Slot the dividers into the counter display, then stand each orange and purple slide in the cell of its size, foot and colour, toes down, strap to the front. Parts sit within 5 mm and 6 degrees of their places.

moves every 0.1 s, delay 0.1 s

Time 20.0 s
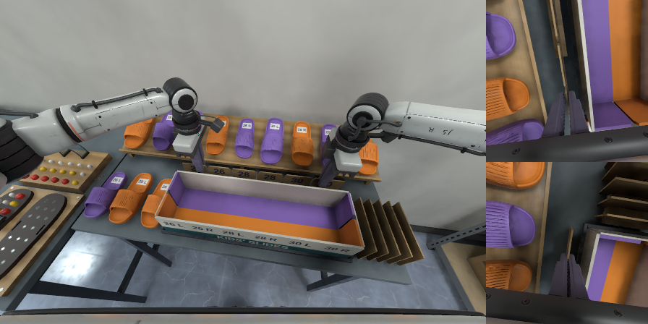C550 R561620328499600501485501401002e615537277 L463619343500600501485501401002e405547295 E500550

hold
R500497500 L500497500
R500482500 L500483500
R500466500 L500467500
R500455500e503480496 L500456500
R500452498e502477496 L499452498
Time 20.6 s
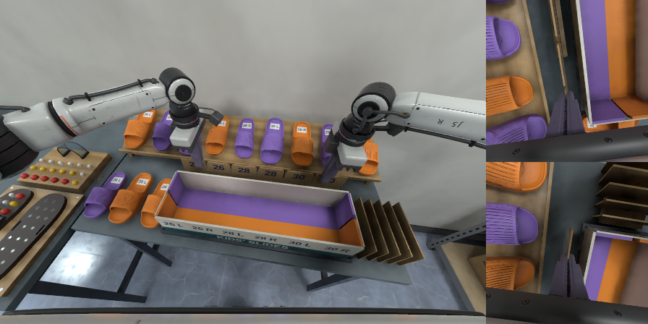C550 R561612328500600501485501401002e616534276 L463612343500600501485501401002e404544296 E500550

R499454491e504483494 L498454491
R498462481e506488491 L497462481
R495479467e510491486 L495480467
R494495455499500500500 L493497455
R493501452 L492503451498500500500
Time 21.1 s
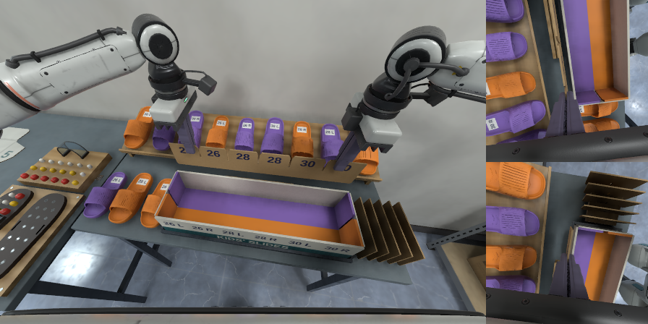C550 R560591319500600502485502401002e619525271 L462590335500600502485502401002e399535294 E500550

R494503455 L493505455e478502485
R496507467498500500500 L495508467
R497509480 L496510480
R499507492 L498508491
R500503498
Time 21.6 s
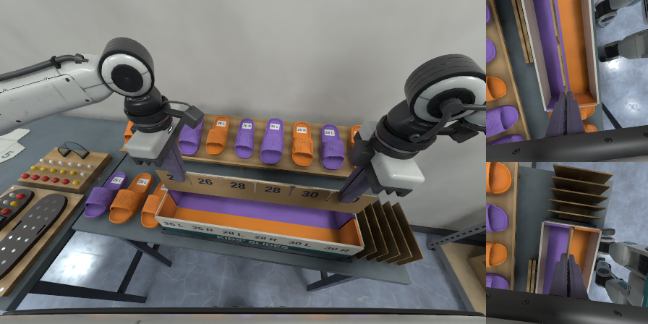C550 R557594299500600501484501401002e624526265 L458593315500600501485501401002e389537287 E500550

hold
hold
R500508501500500501500 L499509501
R500516501 L499518501500501501500
R500526500 L499527501
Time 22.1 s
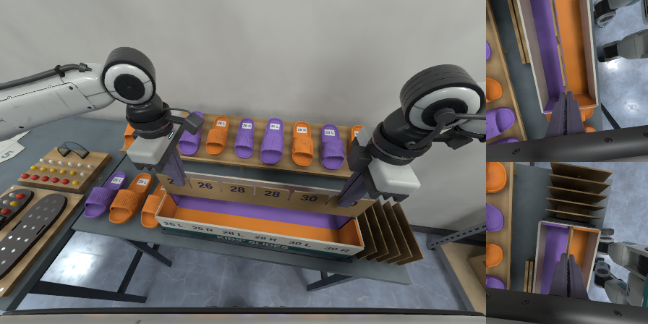C550 R557597299500600500485500401002e624527265 L458597314500600500485500401002e389538287 E500550

R499534500 L499535501
R500538500 L499538501
R500538501 L499537500
R500532500 L500531500
R500525500501500501518 L500523500501500500518
